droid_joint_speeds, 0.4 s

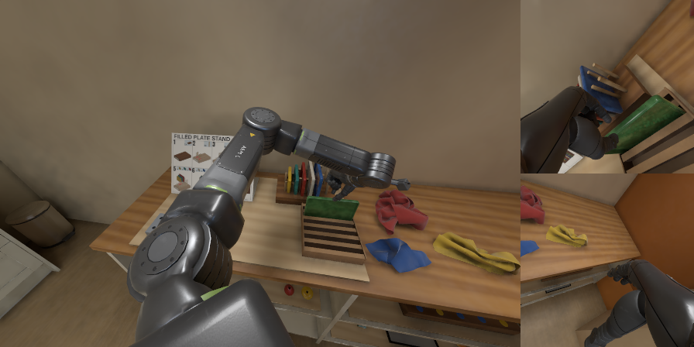R joints 111 49 -92 109 -106 79 -119, 503 -190 312, 0 0 -100, 100 0 0, 96, tips 15 -12 123, 21 106 124, 4 106 125, -13 107 122, -28 104 102. L joints 105 45 -113 98 62 -96 98, 506 340 172, -17 19 -97, -64 -77 -4, 9, tips 15 -30 124, 15 -64 125, 6 -43 74, -10 -40 66, -21 -39 60. Torso joints 326. Base. Head 60 36. Camera 46 76 613, 40 70 -59, 86 -51 -2

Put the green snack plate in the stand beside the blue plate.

[0.00, 0.00, 0.00, 0.00, 0.00, 0.00, 0.00, 0.00, 0.000, 0.000, 0.000, 0.000, 0.000, 0.000, 0.000, 0.000, 0.000, 0.000, 0.000, 0.000, 0.000, 0.000, 0.000, 0.00, 0.01, 0.00, -0.01, 0.00, 0.01, -0.01, 0.90, 0.000, 0.000, 0.000, 0.000, 0.000, 0.000, 0.000, 0.000, 0.000, 0.000, 0.000, 0.000, 0.000, 0.000, 0.000, 0.000, 0.000, 0.000, 0.000, 0.00, 0.00]
